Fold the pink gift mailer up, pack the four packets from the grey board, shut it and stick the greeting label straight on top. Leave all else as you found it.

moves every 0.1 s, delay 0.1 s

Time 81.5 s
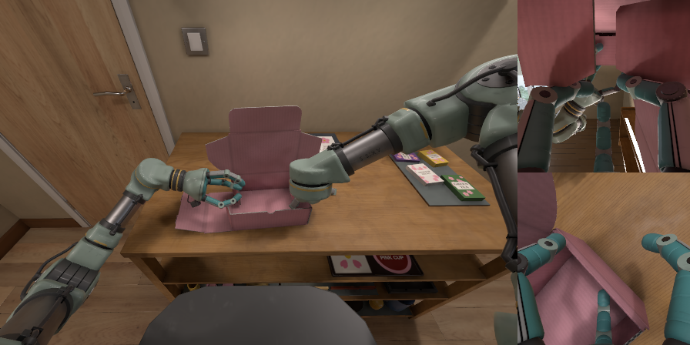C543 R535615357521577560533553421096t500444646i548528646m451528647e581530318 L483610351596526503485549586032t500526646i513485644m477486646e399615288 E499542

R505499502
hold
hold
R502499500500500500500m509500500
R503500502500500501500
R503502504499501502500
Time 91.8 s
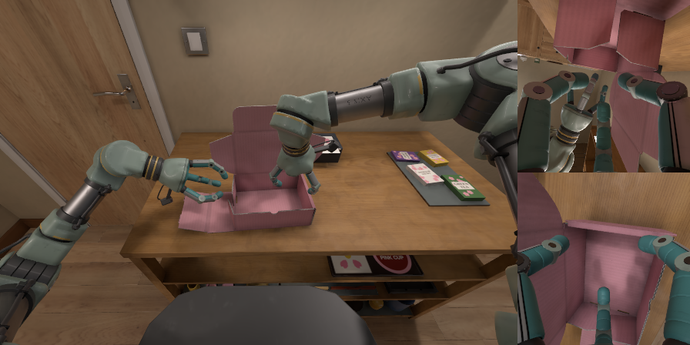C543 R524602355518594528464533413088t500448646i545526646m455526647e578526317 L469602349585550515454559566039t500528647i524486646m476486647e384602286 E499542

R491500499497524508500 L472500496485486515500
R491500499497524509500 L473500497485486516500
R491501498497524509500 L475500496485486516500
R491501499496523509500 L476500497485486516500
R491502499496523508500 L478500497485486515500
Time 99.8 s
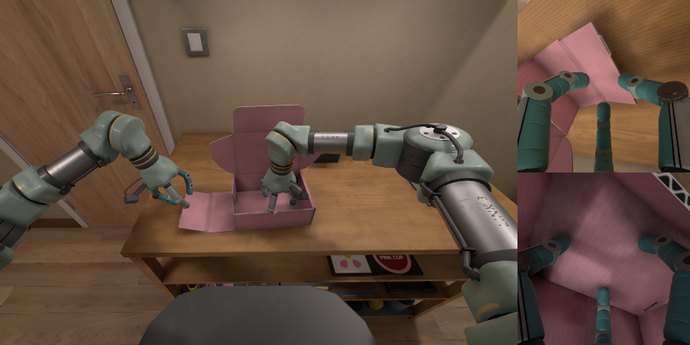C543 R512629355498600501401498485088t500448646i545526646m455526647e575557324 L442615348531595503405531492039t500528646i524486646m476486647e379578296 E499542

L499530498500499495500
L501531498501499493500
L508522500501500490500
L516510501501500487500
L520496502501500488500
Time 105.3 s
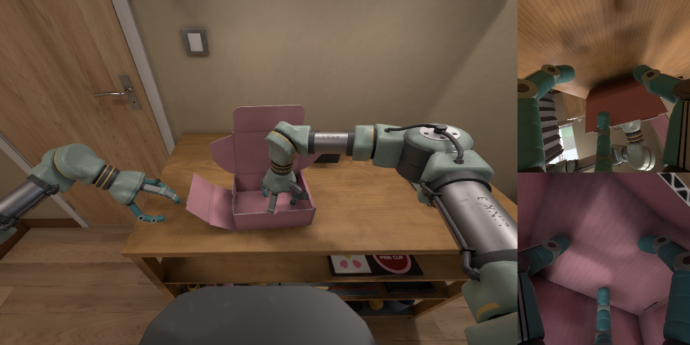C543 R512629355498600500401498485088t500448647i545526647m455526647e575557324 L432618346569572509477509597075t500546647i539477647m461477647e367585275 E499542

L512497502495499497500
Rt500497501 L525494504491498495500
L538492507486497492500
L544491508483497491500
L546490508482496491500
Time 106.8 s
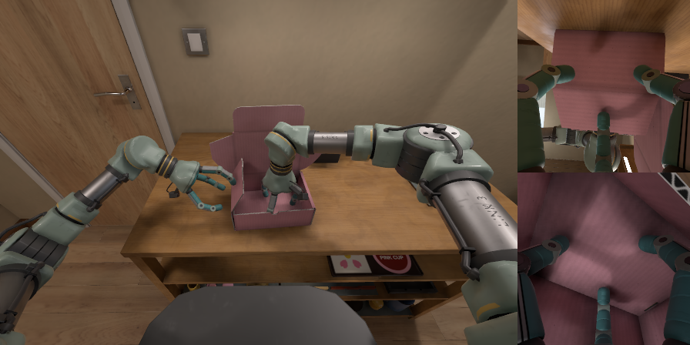C543 R512629355499600501401499485088t500448646i545526646m455526647e575557324 L473611352582557500469546583076t500546647i539477647m460477647e388597295 E499542

L514506499504499520500
L509506499504502523500
L507505498505504525500m499499501
L505506498508505524500
L504505497509506524500m501499501
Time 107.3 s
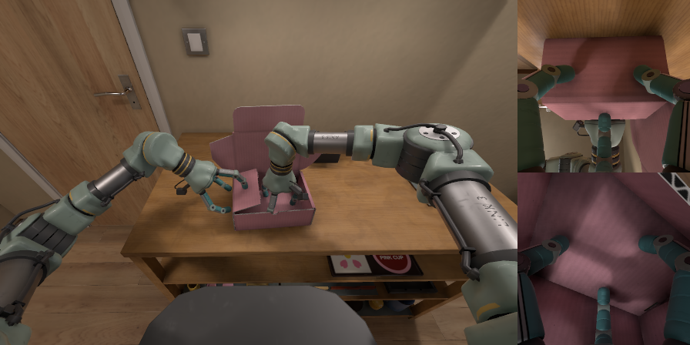C543 R512629355499600501401499485088t500448646i545526646m455526647e575557324 L478614352566575506458531585077t500546647i539477647m458477646e392591301 E499542

Ri505510502 L502505497511507523500
L501504497511509523500m504499501
L500503497510510523500
L500503497509510522500m506500501
L499502497509510522500
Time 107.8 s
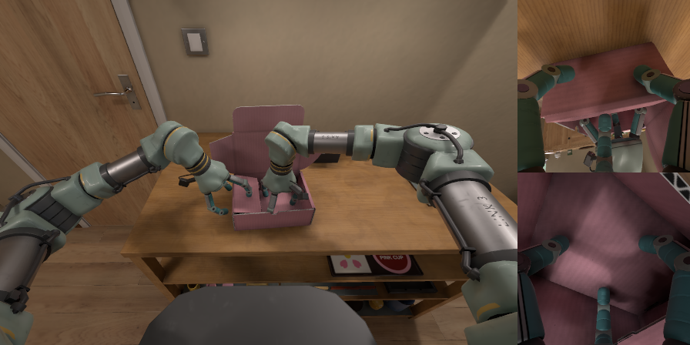C543 R512629355498600501401498485088t500448647i545526647m455526647e575557324 L478617351541590512461505592078t500546647i539477647m457477647e396580309 E499542

Ri505509501 L499501497509511522500m506499500
L498500498509512522500m505499500
L497499498509512522500m505499500
L497499499508514520500
L496498499508516519500m504499499
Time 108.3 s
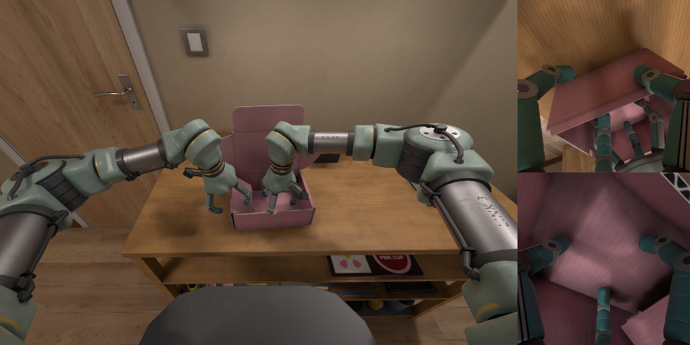C543 R512629355498600501401498485088t500448647i545526647m455526647e575557324 L477618350515597520476484596076t500546647i539477647m460478647e402569315 E499542

Rt500496501 L495498499508518517500
L494498499507519516500m505498499
L494498499505521513500t500499500
L494499500501522510500m506498499
Rt500496500i505508501 L495499500499517506500
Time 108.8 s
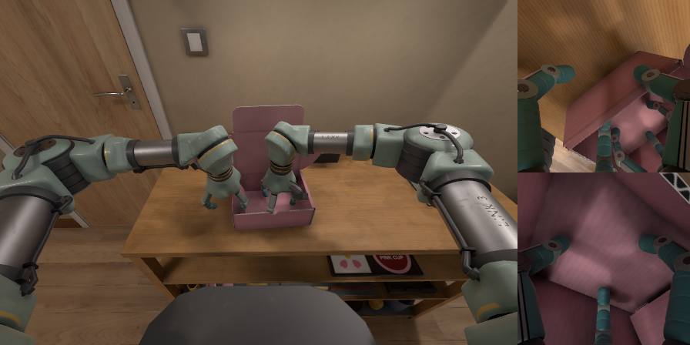C543 R512629355498600501401498485088t500448647i545526647m455526647e574557324 L474617350498596528504472596076t500546647i539477647m458477647e407560318 E499542

Lm508497499
Lm511497500
Rt500496500 L500500498m513497500
Lm514497499
Lt500501500m515497499
L500500498502500500500m516497499
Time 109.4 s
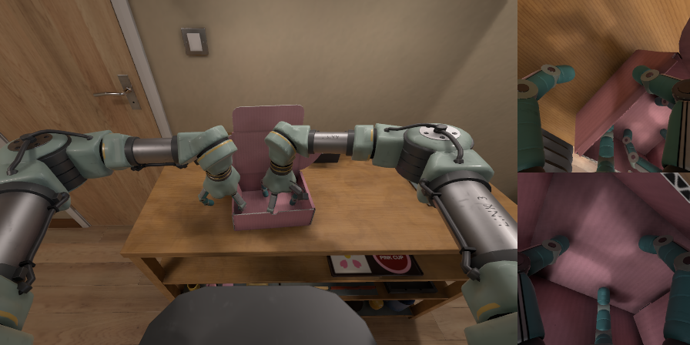C543 R511629355498600501401498485088t500448646i545526647m455526647e574557324 L473617351497596528518472594078t500545647i539477647m454480647e406558318 E499542

L499500497508496499500m517497499
L499499497512494500500t500507500i505497500m513494499
L499498498515492501500t500508500m513493499
L498497499515493504500t500508500m512492499e510487504
Rt500495501 L498497500514493507500m512492499e518478507
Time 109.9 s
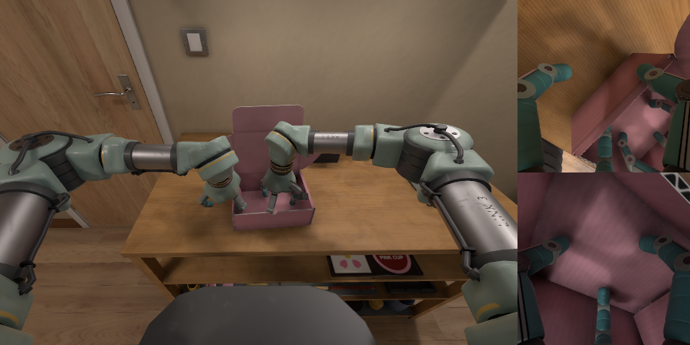C543 R511629355498600501401498485088t500448646i545527647m455526647e574557324 L473616350495592540511461591084t500551647i543475647m456476647e406558318 E499542

Ri505507501 L498497500512495510500t500505500i505497500m507491499e524469508
L497498501509495512500t500503500m505492499e532468509
L497499501508495514500m505493500e536468509
Rt500495500 L497498502506495514500m505495500e540466507
Ri505507500 L498499502505498515500m505496501
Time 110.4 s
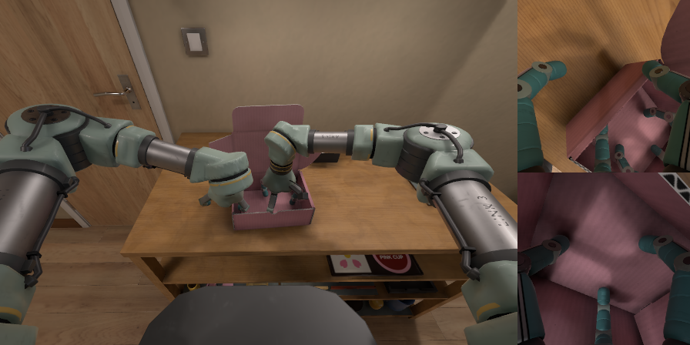C543 R511629355498600501401498485088t500448647i545527647m455526647e574557324 L473615351481583552511449585096t500556647i548472647m454469646e416547321 E499542

L499499502502503515500e536469502
L500499502500506512500m507499501
Ri505506501 L499500502500505508500m508500501
hold
Lm509501501
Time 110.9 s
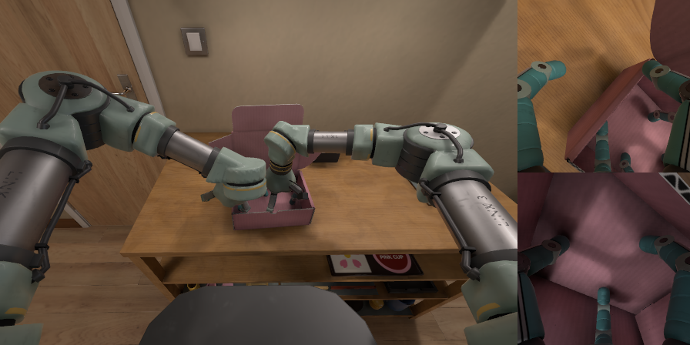C543 R511629355498600501401498485088t500448646i545527646m455526647e574556324 L474613352471578555522449583098t500557647i548472647m450468646e428536322 E499542

L496502501500500502500m510502501
Lm510502501
Ri505506502 L497502501m511503501
hold
Rt500495501i505505502 L497505501499501502500m512503501
L498509500497502502500m512504501
L498513500494502503500
L497515500492502504500m512503501
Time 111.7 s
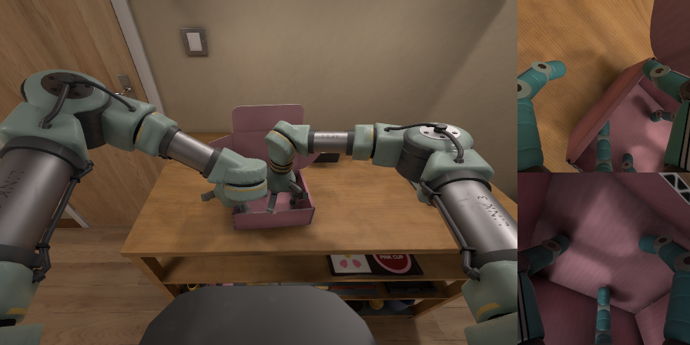C543 R511629355498600501401498485088t500448647i545526647m455526647e574556324 L474613352471578555524451584097t500557647i548472647m450471646e428536322 E499542

L497515500491502504500
L497515500491502503500t500499500m511498501
L497517500491502503500m509496500
L497519501t500495501m507495500
Rt500497500i501502501m501499500 L497518501492501502500t500493501m505494499
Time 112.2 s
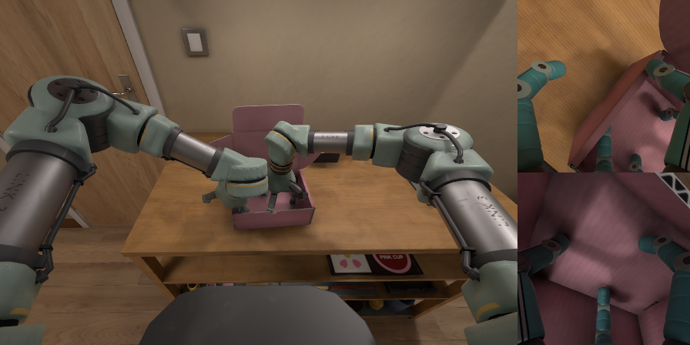C543 R511629356498600501401498485088t500447647i545526647m455526647e574557325 L474617352470581550527457586095t500561646i548472647m456477648e429538324 E499542

Rt500503500i494497500m507496500 Lt500492502m504493500
Rt500508500i488493499m513493499 Lt500490502m503493499
R501512499t500509499m511494499 Lt500489502m501492499
Rt500507500i492495500m504498500 Lt500488502m501492499
Rt500505500i495496500m497502500 Lt500487502m500493499
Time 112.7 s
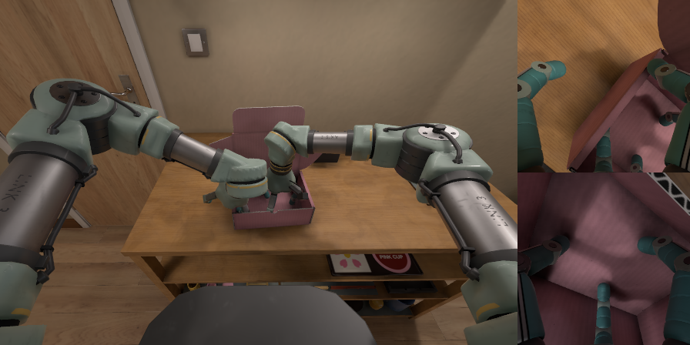C543 R511629356498600501401499485079t500449646i543526646m465520646e574557325 L474617353471581550528457586096t500562645i548472647m456474647e429539324 E499542

Rt500502501i497497501m494503501 L497515500t500486502
Rt500501500i498498501m494503500 Lt500485502m500496500
Ri499498501m495503500 Lt500484502m500497500
Rt500500501i499499501m496502500 Lt500483502
Ri500499501m497502500 Lt500482502m500499500
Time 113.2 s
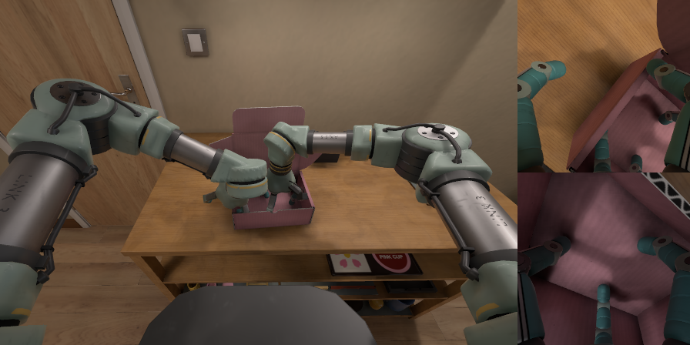C543 R511629356499600501401499485082t500450646i543526645m460523646e574557325 L474617353471581550528457586099t500561646i548472647m454469646e429539324 E499542

Lt500481502m499499500
Rt500499500 Lt500482502i501499500m498499501
Ri500500501m499501500 L497509499495497501500t500484502i503498500m496499501
L499500499500493498500t500484502m496501500
L501486499502493495500m498503500
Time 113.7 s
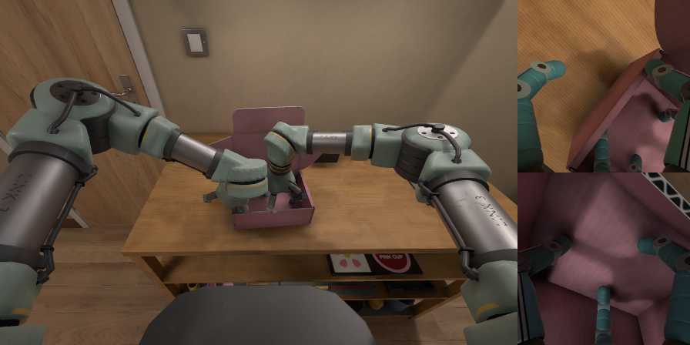C543 R511629356499600502401499486085t500449646i544525645m457525646e574557325 L474617353471581551528456585100t500560647i549472647m451468647e429538324 E499542

L502470498502496492500t500485501
L502457495499500490500t500489500
L502451493498504488500t500501499i499500500
L498459492495501487500t500501498i492505500m507504500
L492474493493493487500t500494498i490506500m510506500
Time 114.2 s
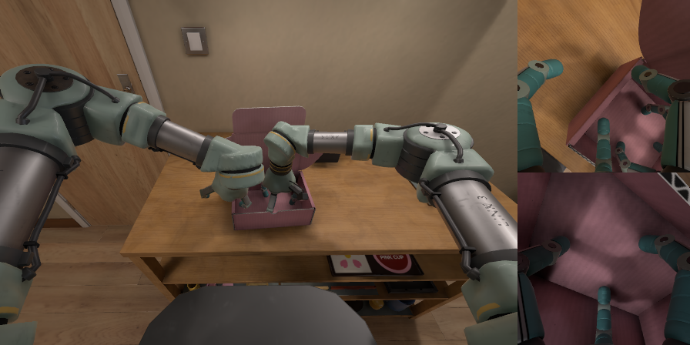C543 R511629355499600501401499486086t500449646i545526645m458525646e574556324 L475606351477582552520452585092t500545648i551471647m449470647e423532320 E499542

L486486494492486486500t500488499i490506500
Ri499500502m499500500 L483494494491481486500t500488500i490506500m510506500
R501505498t500499501m498501500 L481496493491480486500t500488500i490506500m510506500
R501497498t500498501i501501502m497502501 L480496493491479486500t500495500i490506500m510506500
R501486498t500496501i502502502m495502501 L480496493491479487500t500494500i489506500m511506500
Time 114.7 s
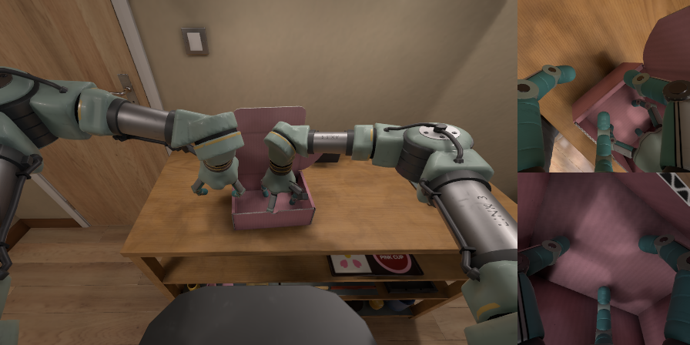C543 R511629355499600501401499485086t500449646i545526645m457525646e574556324 L471600348486590541498459591064t500533647i537479647m462478647e410533316 E499542

R501474497i503502501m496502500 L481496493491479486500i489506500m511506500
R500456497t500497500i503502500 L481495492491480486500t500496499i497502499m504502499
R500442497i501501500 L481495491491480486500t500489497i489506496m511507496
R500437498 L480496491491480487500t500498499i497502499m503502499
R500442499 L480496491491479487500t500493497i489506496m511507496
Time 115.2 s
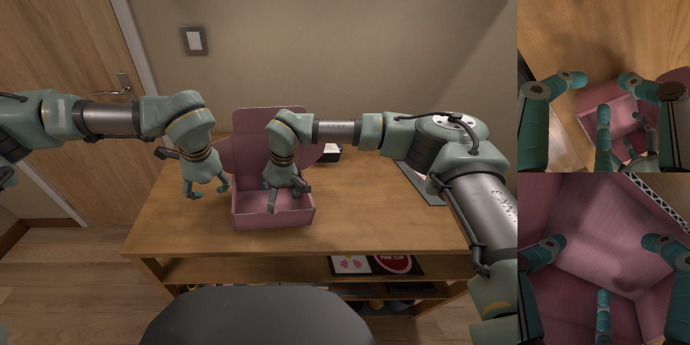C543 R511618353498600502401498485095t500445647i548528647m452528647e576549322 L463598344495596526465474590040t500525646i525485646m474485646e398538311 E499542

R509457498500499500500t500498500i502501500m498501500 L480497492491479487500t500506502i502499502m499499502
R522473497500497500500 L481496492491479486500
R540486495500495500500t500498500 L481497492491480486500
R556492494500492500500 L481496492491480486500i502499501
R568493492500490500500 L481496492491480486500e475513480
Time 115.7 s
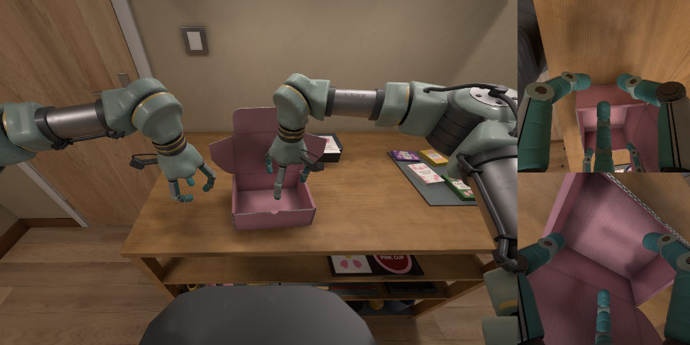C543 R517602353498600503401499483098t500443647i549529647m451528647e581539319 L456597341508599514438494578036t500527647i523487646m478487646e387545305 E499542

R574493491500489499500 L481496492491480486500
R576493490500488499500 L481496492491480486500
R576493489500488499500 L480497491491479487500
R575494486499488499500 L480497491491479487500
R574495482499487499500 L480497491491479487500
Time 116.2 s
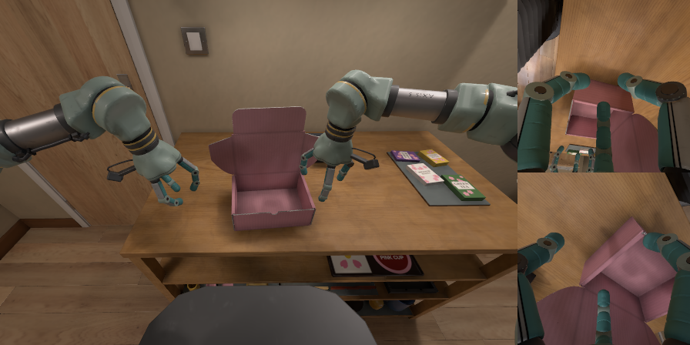C543 R544600350498600503405499469099t500443647i550529647m451529647e603537308 L448597338524597506420516558037t500527647i523487646m477486647e376551296 E499542

R573497477499487499500 L480496491491480486500
R571499473500486499500 L480496492491480486500
R569500468500486499500e543503449 L484496493493484489500
R567501464500485499500e540506447 L490498495496490493500
R566502460499485499500e537507444
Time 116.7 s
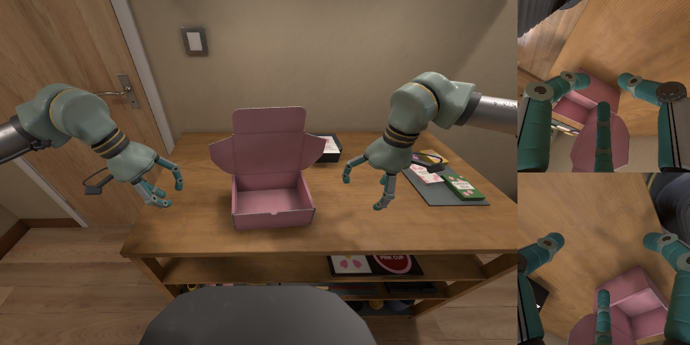C543 R573599342498600502412500452099t500443647i550529647m451529647e622538289 L441595335540592504412537531037t500527647i523487646m477486647e367556285 E499542

R565504459499485499500
R564504458499485499500
R564504458500485499500
R563503457500485499500
R563503457500485499500
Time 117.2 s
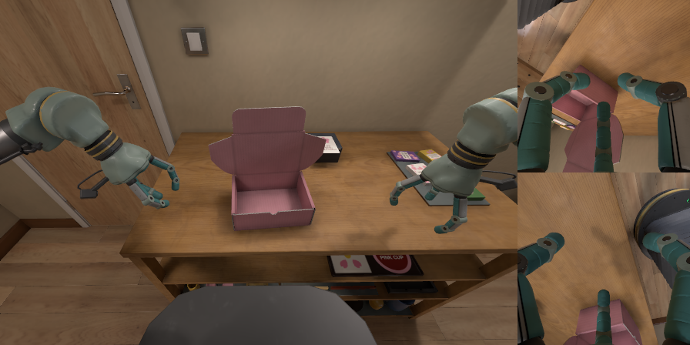C543 R599601327499600501424500435099t500443647i550529647m451529647e636543266 L440595335542591504412540527037t500527647i523487646m477486647e366557283 E499542

R563503457499485499500
R563503458499485499500
R563504458499484499500
R562503458499484499500
R557503461499486499500
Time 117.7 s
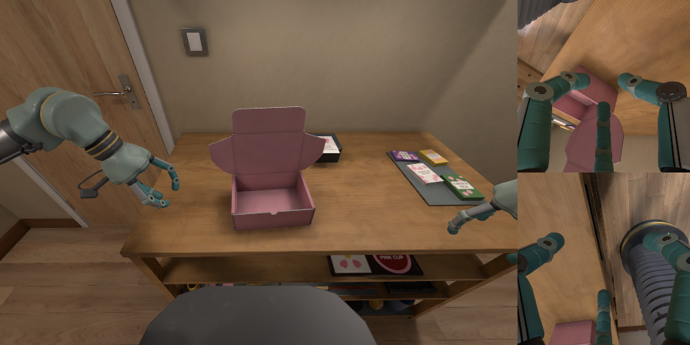C543 R624602310499600501439500421099t500443647i550529647m451529647e642555243 L440595335542591504412540527037t500527647i523487646m477486647e366557284 E499542

R548502466499488499500
R534501476500491499500
R519500486
hold
hold
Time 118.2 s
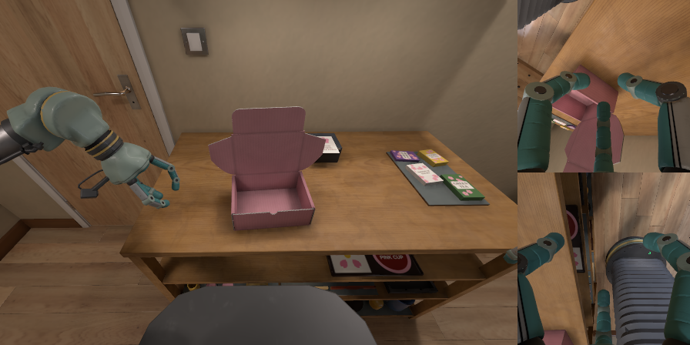C543 R642604298499600501452500412099t500443647i550529647m451529647e642563230 L440595335542591504412540527037t500527647i523487646m477486647e366557284 E499542

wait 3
R499498499
R498497499 L498499498
R498497498
R498497498
hold
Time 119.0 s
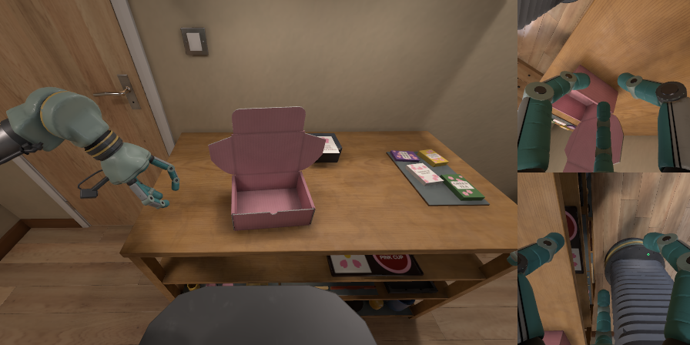C543 R642604298500600500452500412099t500443647i550529647m451529647e642563230 L439595335542591504412540527037t500527647i523487646m477486647e366557284 E499542

hold
hold
L499499499 B500496503
B499488511
B498477521
B497466530
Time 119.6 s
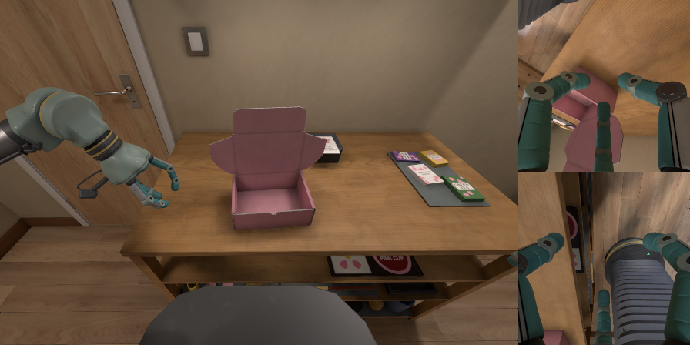C543 R643603298500600500452501412099t500443647i550529647m451529647e644563229 L440596335542590504412540527037t500527647i523487646m477486647e367557284 E499542

B497456538
B496447545
B496440552
B496435557
L500499499 B497432560
